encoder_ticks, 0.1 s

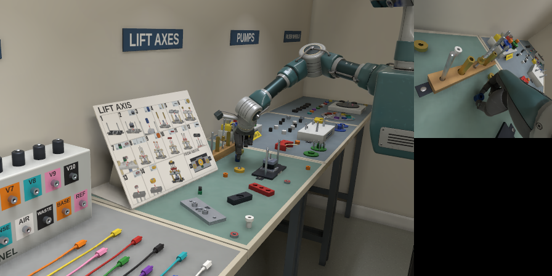R joints 102 23 -127 93 -109 82 -45, 581 -131 25, -1 0 -100, 49 -87 0, 6, tips 15 31 124, 16 60 125, 6 44 70, -10 40 62, -21 40 56. Torso joints 695. Base. Camera -11 1234 504, 45 -85 -27, -87 -48 5
3205,2307,609,3106,807,2984,1533,6,15,31,124,16,60,125,6,44,70,-10,40,62,-21,40,56,695,0,0,2048

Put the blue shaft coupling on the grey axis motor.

3205,2307,609,3105,807,2984,1533,0,16,39,122,16,53,123,6,44,67,-10,40,59,-20,41,54,695,0,0,2048
